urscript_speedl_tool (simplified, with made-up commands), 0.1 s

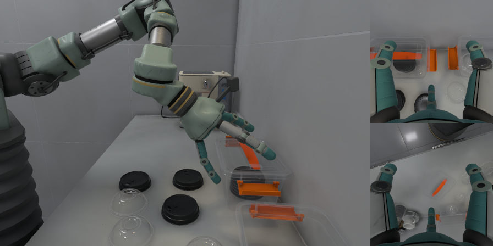R -272 123 190, 0 100 0, 73 0 69, 142, tips 0 -82 147, 71 41 147, -71 41 147. L 123 201 432, 77 64 -3, 29 -38 -88, 142, tips 0 82 147, 71 -41 147, -71 -41 146. Camera 1275, 0 31 95, 100 -1 0

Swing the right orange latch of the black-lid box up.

right: speedl(in_tool([-0.002, 0.004, 0.001, 0.00, 0.00, 0.00]), a=5)
right: rq_move(0)
right: set_thumb([0.000, 0.000, 0.000])
right: set_index([0.000, 0.000, 0.000])
right: set_middle([0.000, 0.000, 0.000])
left: speedl(in_tool([0.000, 0.000, 0.000, 0.00, 0.00, 0.00]), a=5)
left: rq_move(0)
left: set_thumb([0.000, 0.000, 0.000])
left: set_index([0.000, 0.000, 0.000])
left: set_middle([0.000, 0.000, 0.000])
